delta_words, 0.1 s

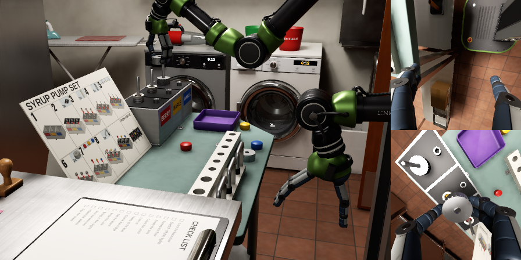R -133 276 1508, 1 100 0, 65 -1 -76, 43, tips 0 -29 144, 12 31 146, -12 31 146. L 254 494 820, -24 97 6, 93 25 -26, 126, tips 0 75 145, 12 -74 147, -12 -74 147. Base. Camera 1340, 0 34 94, 100 1 0

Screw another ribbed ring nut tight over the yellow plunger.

R left 34 down 6 away 12 ccw 9 close 15t500519494i500482495m500482495 L right 0i500500500m500500500 B500500500
